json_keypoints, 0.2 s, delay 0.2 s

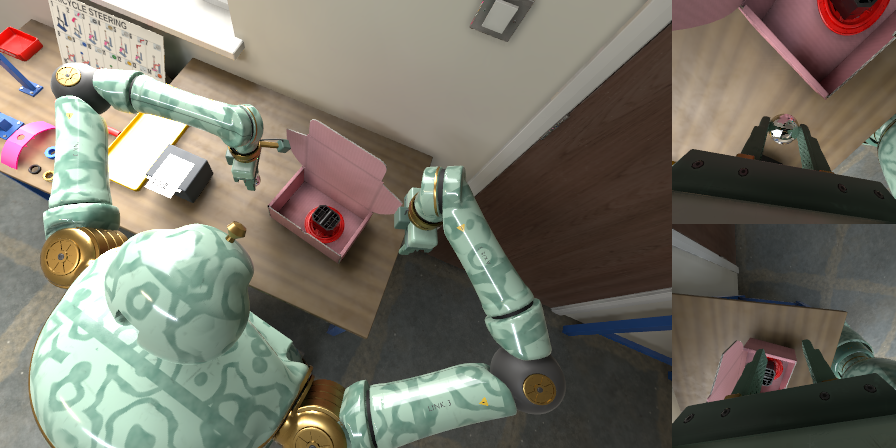R 497 -213 1008, -1 -1 -100, -88 -47 2, 50. L 465 186 896, -1 1 -100, -88 -48 1, 39. Base. Camera 191 -155 1641, 36 12 -93, 53 -84 10
{"right": {"points": [498.8, -211.8, 1127.7, 528.1, -196.5, 1007.2, 466.6, -229.7, 1008.2]}, "left": {"points": [467.1, 185.2, 1016.0, 439.5, 172.4, 896.2, 491.3, 200.5, 895.8]}, "base": [0.0, 0.0, 0.000]}

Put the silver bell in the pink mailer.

{"right": {"points": [498.6, -211.9, 1127.7, 527.9, -196.5, 1007.2, 466.5, -229.6, 1008.2]}, "left": {"points": [504.8, 97.9, 1012.7, 479.3, 85.1, 892.8, 528.7, 111.9, 892.6]}, "base": [0.0, -0.1, 0.000]}
